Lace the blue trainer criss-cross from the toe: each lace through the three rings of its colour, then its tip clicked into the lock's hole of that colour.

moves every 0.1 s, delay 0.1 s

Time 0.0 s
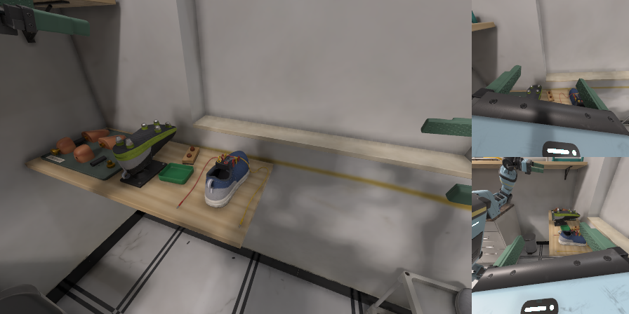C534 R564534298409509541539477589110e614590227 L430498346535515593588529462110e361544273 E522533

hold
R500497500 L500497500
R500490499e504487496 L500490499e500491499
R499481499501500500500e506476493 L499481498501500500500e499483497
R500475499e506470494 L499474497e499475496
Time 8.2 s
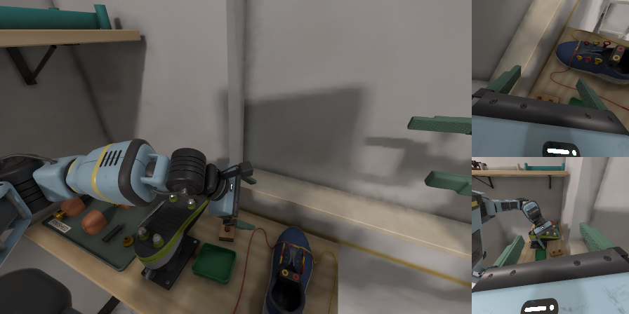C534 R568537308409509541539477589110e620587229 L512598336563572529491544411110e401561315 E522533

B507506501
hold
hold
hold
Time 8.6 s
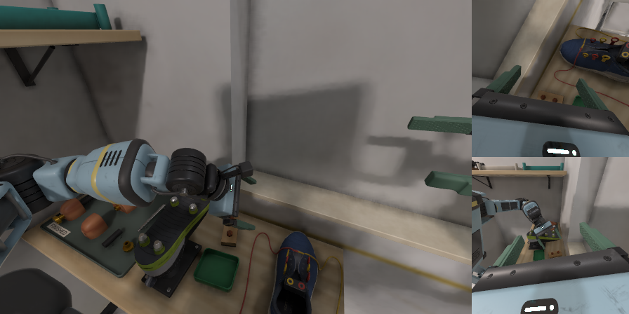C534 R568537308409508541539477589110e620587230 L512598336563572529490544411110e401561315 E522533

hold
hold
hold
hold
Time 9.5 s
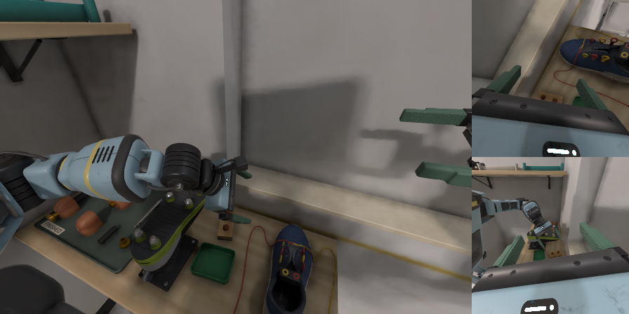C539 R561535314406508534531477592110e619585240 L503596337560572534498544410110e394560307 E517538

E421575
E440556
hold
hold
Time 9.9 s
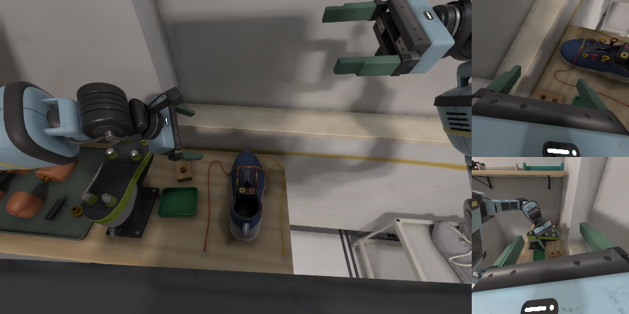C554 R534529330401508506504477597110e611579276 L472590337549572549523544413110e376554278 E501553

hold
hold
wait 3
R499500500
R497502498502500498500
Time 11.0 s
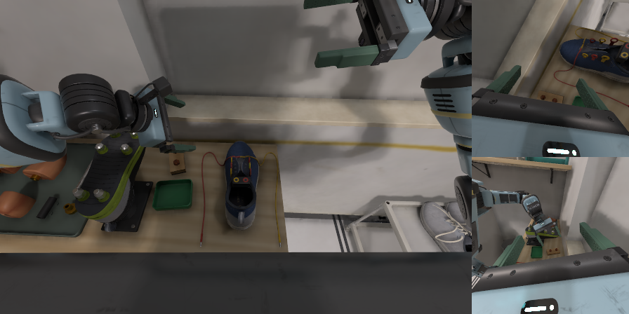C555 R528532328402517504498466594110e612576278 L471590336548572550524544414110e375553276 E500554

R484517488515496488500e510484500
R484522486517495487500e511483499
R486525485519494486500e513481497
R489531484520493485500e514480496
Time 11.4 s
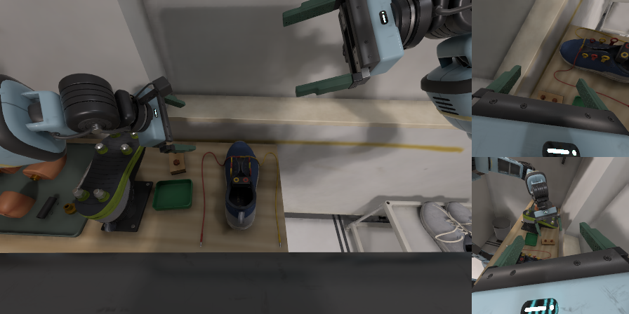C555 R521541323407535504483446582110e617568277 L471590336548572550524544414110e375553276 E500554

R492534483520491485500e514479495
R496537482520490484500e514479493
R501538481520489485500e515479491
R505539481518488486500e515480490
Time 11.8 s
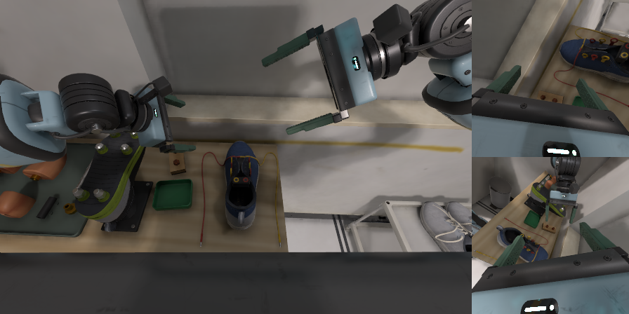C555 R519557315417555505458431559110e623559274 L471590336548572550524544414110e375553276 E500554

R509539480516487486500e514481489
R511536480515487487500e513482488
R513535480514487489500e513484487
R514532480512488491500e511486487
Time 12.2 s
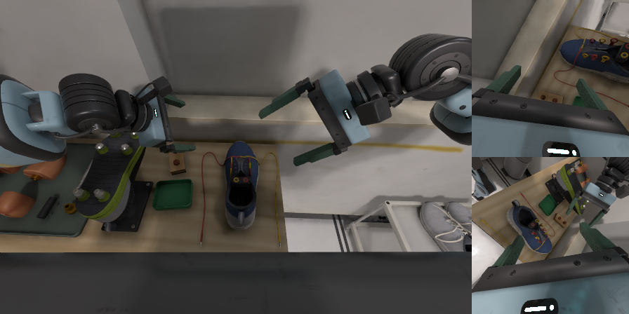C555 R524574306428569504435431532110e629552268 L471590336548572550524544414110e375553276 E500554

R515529480510489492500e511488486
R514524481508489493500e509489488
R512521482507490494500e507491490
R510517484505492495500e506493491
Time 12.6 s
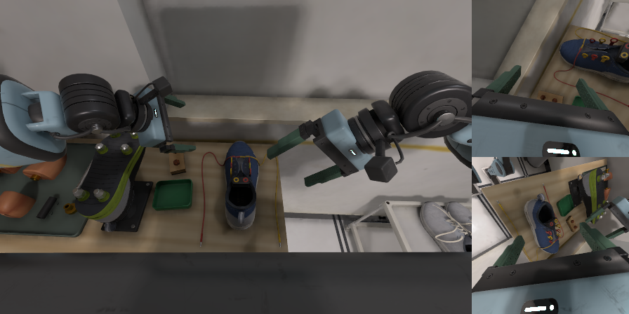C555 R529585298436576503424436511110e633547262 L471590336548572550524544414110e375553276 E500554

R509512487504493497500e504495492
R506509491503495498500e504496494
R504506494502497499500
R502502497
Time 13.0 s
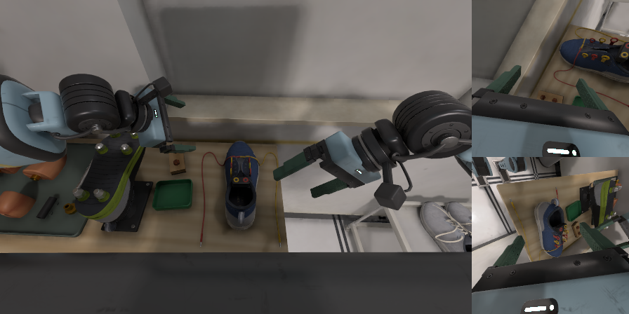C555 R532589294438578502422438502110e635546259 L471590336548572550524544414110e375553276 E500554

hold
hold
R500508497499500496460 L503503496500500500460
R500517493499501492460 L508507491500500500460
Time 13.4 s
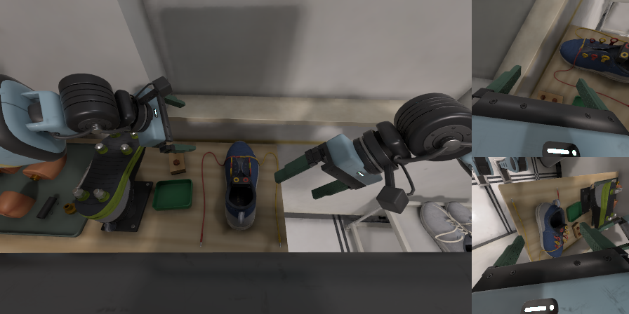C555 R532590293440580501420440502110e635546260 L471590336548572550524544414100e375554276 E500554

R500526489500501487460 L512512486501500500460
R500533487500501484460 L515514482501500501460
R500537487499501483460e480503527 L516515480501500501460
R500538488499501482460 L517516481501501500460
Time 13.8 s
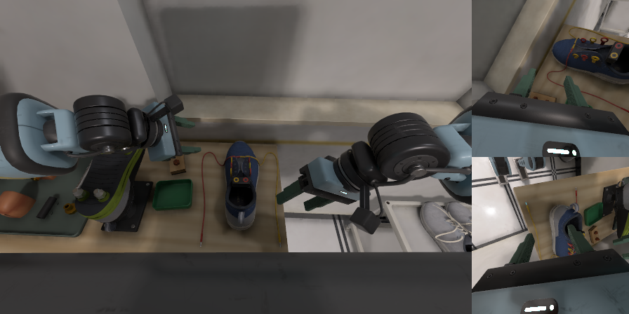C555 R532604288459591501409459504053e629547269 L477596328547572551524545414043e378558278 E500554

R499538490500501482460 L517517483500501500471
R498537491500501482500 L517518486
R498538493500500482500 L515519491
R497537493500500483500 L514519496
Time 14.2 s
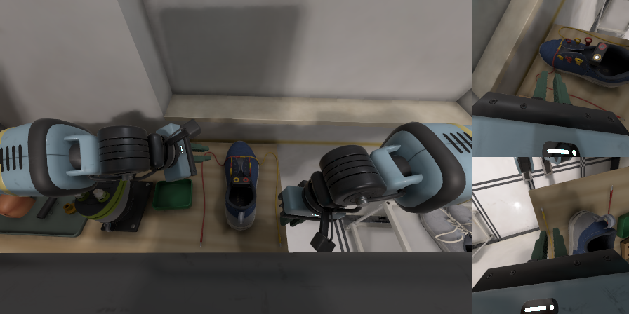C555 R532621284485599500401485506013e615553283 L484604322548572551523545414014e382565280 E500554

R497530495500500486500 L511517499
R498521496500500490500 L507512501e507505504
R500512497 L504506501
L502501500501500500500
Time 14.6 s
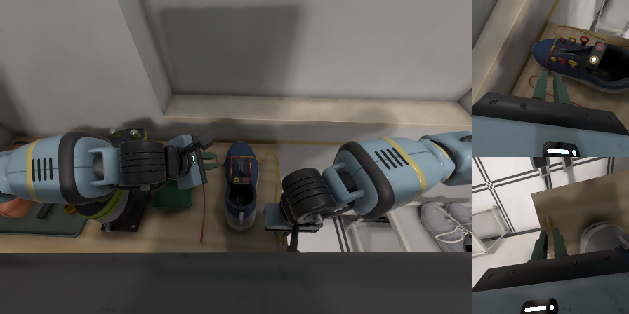C555 R531631282501600500400501506013e605558289 L488609322548572551523545414014e386568282 E500554

hold
hold
hold
R500502501
R500505501
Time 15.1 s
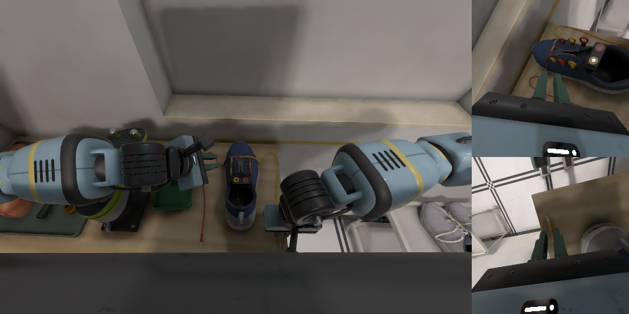C555 R531631282500600500400500506013e605559289 L488609322548571551523546414014e386568282 E500554

R500509500
R500511500500499500500
R500512500
R499512501
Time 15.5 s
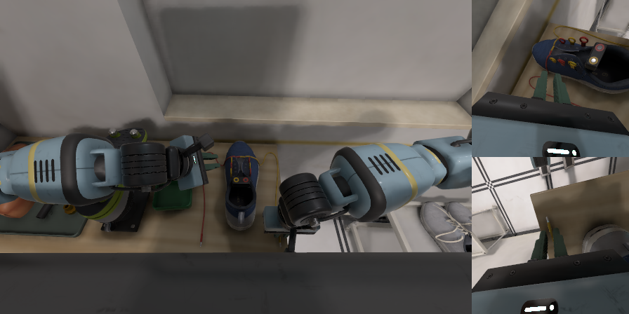C555 R531635282501600500400501505013e604561289 L488609322548571551523546414014e386568282 E500554

R499509501e497502501
R500507500
hold
hold
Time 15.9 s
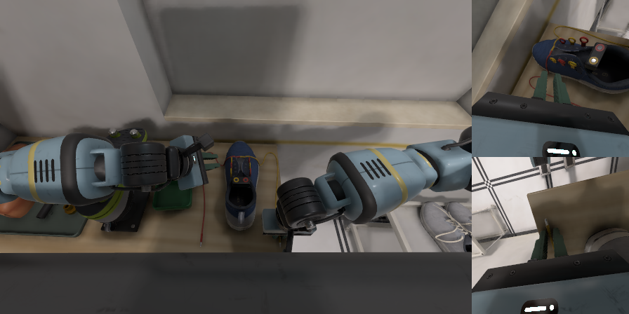C555 R531639283501600500400501505013e603562289 L488609322548571551523546414014e386568282 E500554

R500501500500500500487
hold
hold
hold
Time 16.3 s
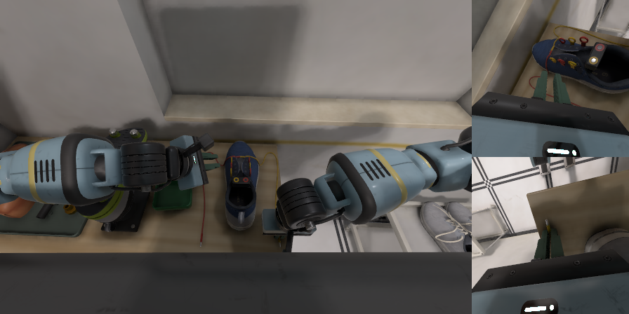C555 R531639283501600500400501505004e603562289 L488609322548571551523546414014e386568282 E500554

hold
hold
R501492500 L500500501
R502482502 L500501501
R503470507 L501501501
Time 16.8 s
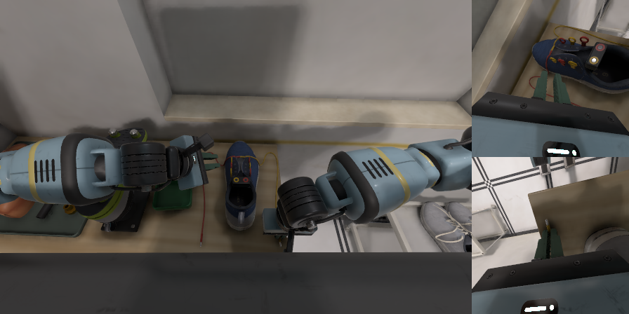C555 R531635283500600500400500505004e604560289 L488609322548571551523546414014e386568282 E500554

R504464512500501500500 L502502501
R503467518500506500500 L502502501
R502475522500512499500 L502502501499500500500
R501479527500516499500 L502502501
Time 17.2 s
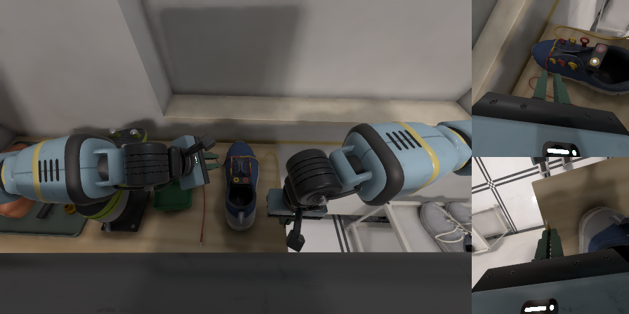C555 R532621290501600500401501514004e607552289 L489610323548572551523546414014e386569282 E500554

R500481531500518500500 L501502501
R500483535500518500500e499487502 L501502501
R499485536500518500500 L501502501
R497487538500518499500 L502502502
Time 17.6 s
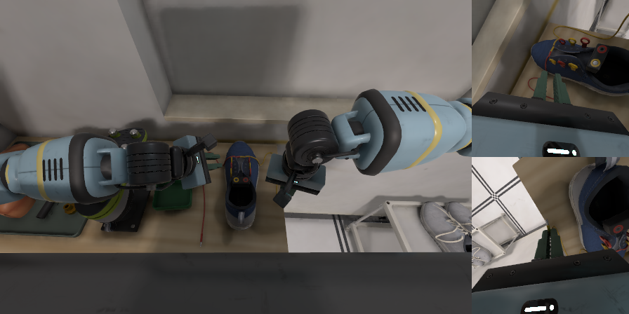C555 R533613305501600500409501541004e606546289 L489611323548572551523545414014e387569283 E500554

R495491539500518498500
R494495542500517496500 L501502501
R492497543499517495500 L502502501
R491499543498517494500 L502502501
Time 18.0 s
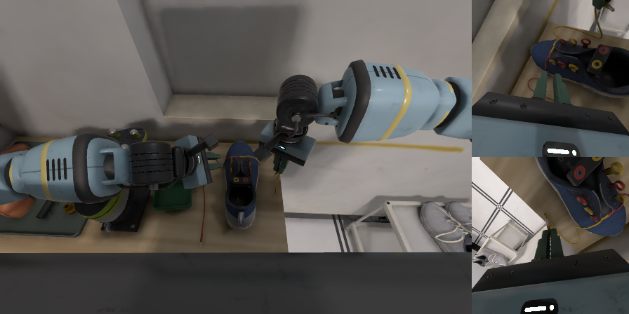C555 R531610323505600498423506563004e597545294 L490612324548572551523545414014e388570283 E500554

R490501541498517494500 L502501501
R487503536499517495500 L501501501
R483504530499516495500 L501502501
R475506523497511494500 L502502501
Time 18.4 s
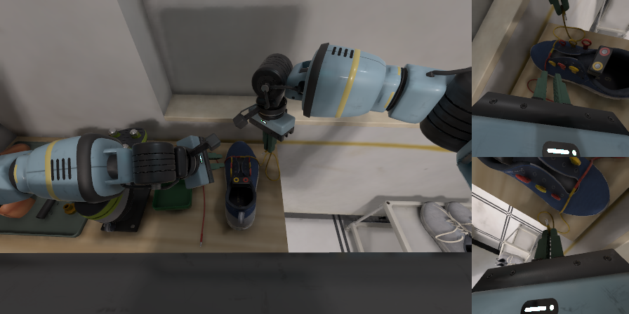C555 R525611338512599492442514580004e581546300 L491612324548572551523545414014e389570283 E500554

R467508516496507493500 L502502501499500500500
R465509504495506493500 L501502502
R468509494494508493500 L501501502
R479506488494511495500 L502501501
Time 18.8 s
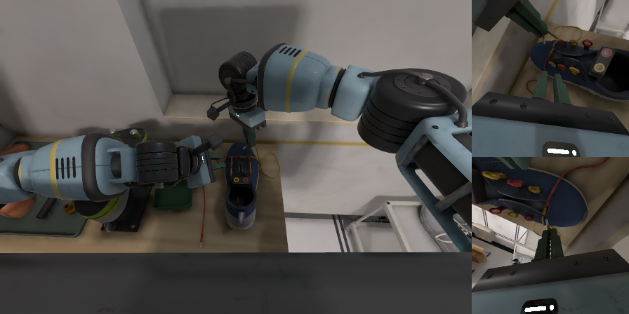C555 R511614341520596481454526585004e557550302 L492613325548572550523545413014e390571284 E500554

R491504486494514496500 L502501500500501499500
R498502485493516497500 L502502501
R499502483493516498500 L502502501500500500500
R499502485494513498500 L502501501
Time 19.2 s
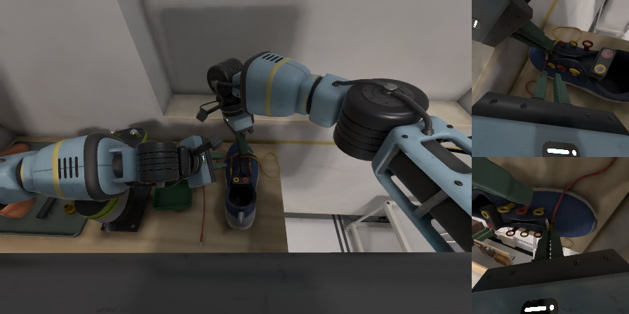C555 R508615335518593468476536590004e554553301 L492614325548572550523544413014e390571284 E500554

R500501489495509498500 L501501501
R500500495
hold
R500500500500501500500
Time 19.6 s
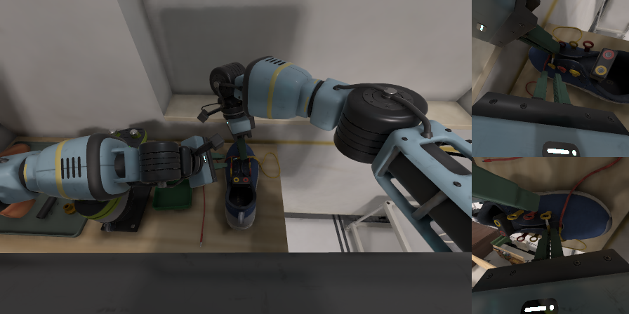C555 R508616332517591462484541590004e554554301 L493614325548572550523544413014e390571284 E500554

hold
R500500500500500500500
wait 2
R500500500502501499500 L501501500
R500499499503502499500 L501502501
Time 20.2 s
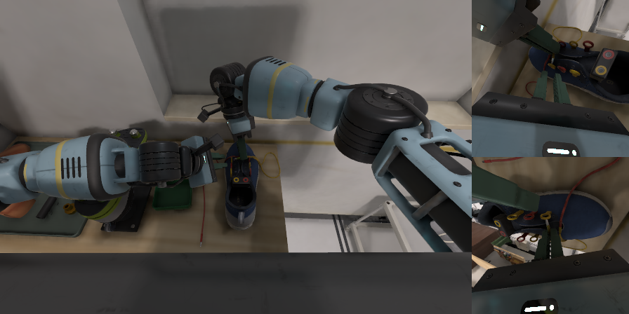C555 R508616332517591462484540590004e555554301 L493614325548572550523544413014e390571284 E500554

R499499499 L502504502
R497500499 L503504503
R494501499 L503505503
R493501499 L502505503
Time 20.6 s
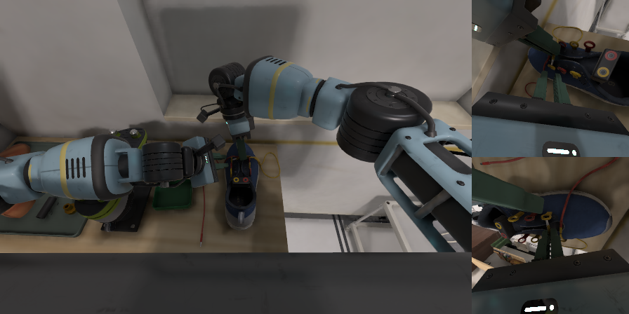C555 R507616332517592464486538591004e554554301 L494616326548572550523544413014e392572285 E500554

R493501498 L502505503
R493501498 L502504503
R494500498 L502504503
R496500499 L502503502
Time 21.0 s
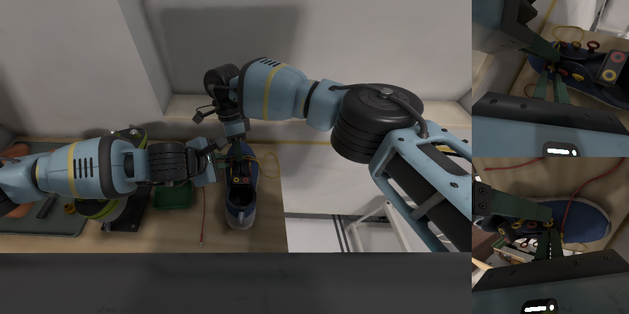C555 R504616331517592464486538591004e552554301 L495618328548572550523544413014e393574285 E500554

L501501501
R499500500
L500500500500500499486
L500500500
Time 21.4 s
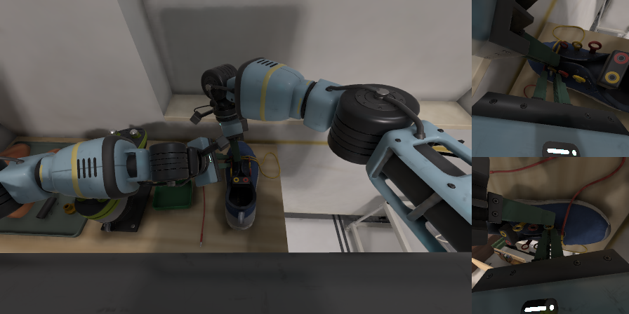C555 R504616331517592464486538591004e551554301 L495618328548572550523544413013e393574285 E500554

hold
hold
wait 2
R500500500500500500510
hold
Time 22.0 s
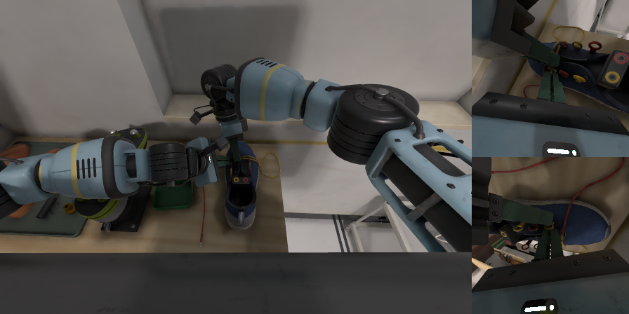C555 R503616331517592464486538591007e551554301 L495618328549572550523544413003e393574285 E500554

hold
hold
R500498501 L498500500
R499495502 L495500499
R500490503 L492501498
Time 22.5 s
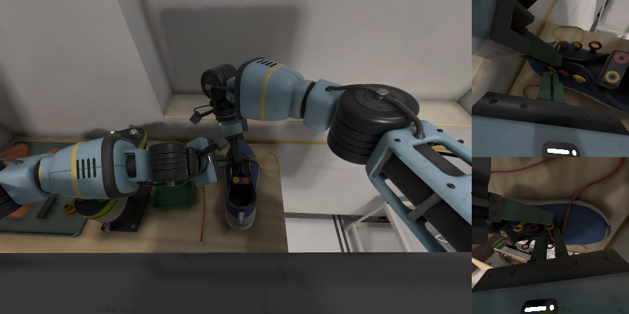C555 R504615331517592464486538591014e551553301 L494618328549572550523544413003e392574284 E500554

R503484502 L488501497499500500500e490494495
R508483502501501501500 L485500497
R512487502502502504500 L484497497
R515493503503503508500 L482494496
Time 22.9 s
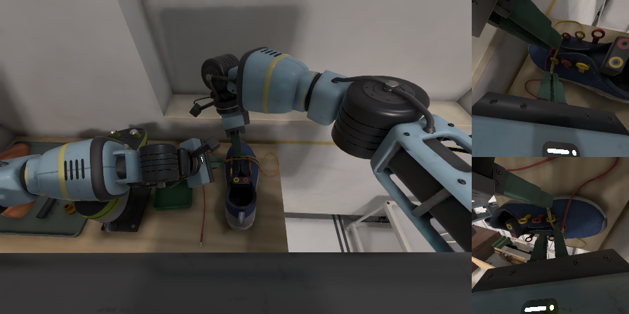C555 R506609332515592465486537592014e557550302 L489618327549572549523543413003e387571281 E500554

R516496503505504511500e543495501 L481488496500501499500
R517499503505505512500 L481477496501502497500
R517499503505505513500 L481463497501504496500
R516500503505504513500 L481455497501505495500
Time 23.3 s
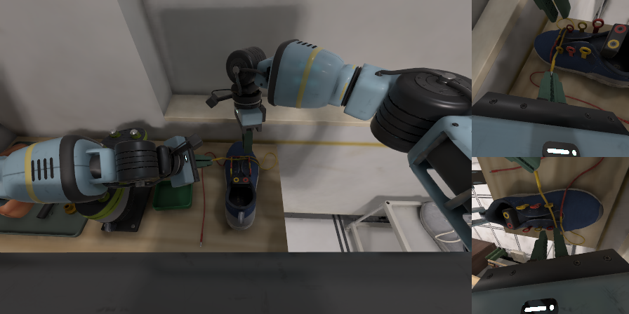C555 R513608333498596472487528595014e576550301 L480611325552570549523544413003e377565275 E500554

R516498504506505513500 L481452496501505495500e476468482
R517498503505505513500 L483452496501505495500e478470481
R517498503505505513500 L485451497500505494500e484473482
R516498504506505513500 L489450499501505492500
